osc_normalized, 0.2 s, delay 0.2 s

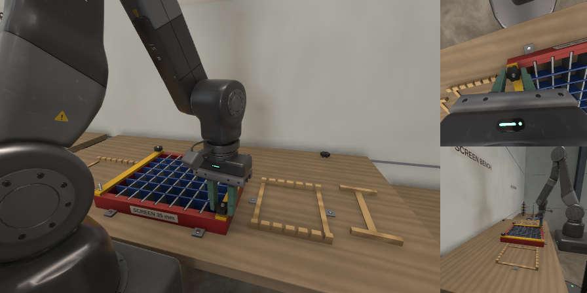R 295 -161 62, 0 0 -100, 17 99 0, 31. Base. Camera -61 -279 345, 88 30 -36, 31 -95 -2

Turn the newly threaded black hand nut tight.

[0.000, 0.000, 0.000, 0.000, 0.000, 0.000, 0.12, 0.000, 0.000, 0.000]
